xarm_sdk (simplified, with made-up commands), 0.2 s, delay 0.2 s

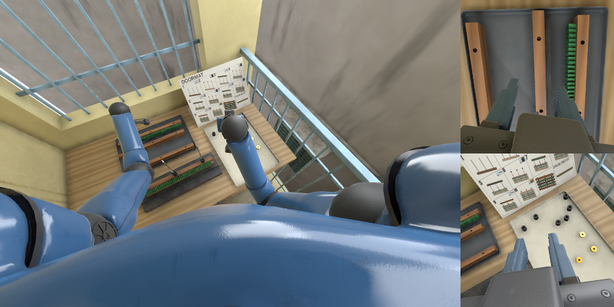R 501 -38 332, 70 2 -71, 3 -100 0, 32. L 579 478 124, -5 27 -96, 99 16 0, 52. Base. Camera 92 -6 848, 44 -4 -90, -10 -100 0
right.set_servo_cartesian([501.2, -37.8, 332.3, 179.9, -44.8, 2.0])
right.set_gripper_position(286)
left.set_servo_cartesian([579.3, 478.3, 124.4, -179.7, -15.8, 99.2])
left.set_gripper_position(468)
base.move(0.0, 0.0, 0.0)

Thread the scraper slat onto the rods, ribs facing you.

right.set_servo_cartesian([501.4, -37.7, 332.2, 179.9, -44.8, 2.0])
left.set_servo_cartesian([588.5, 487.9, 85.2, -180.1, -12.1, 110.3])
